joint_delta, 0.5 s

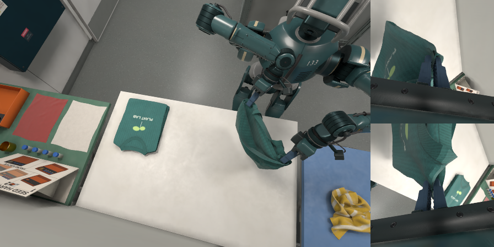R joints 142 31 -103 126 -75 90 21, 366 -118 1187, 49 -20 -85, 78 -33 53, 7. L joints 115 31 -92 92 93 -74 -52, 548 65 1192, 47 -24 -85, 76 -38 53, 6. Torso joints 417. Base. Camera 784 -195 1886, -30 -19 -93, -40 92 -6

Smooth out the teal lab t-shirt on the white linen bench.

R500500500500500500500501 L500500500500500500500499 B500506499
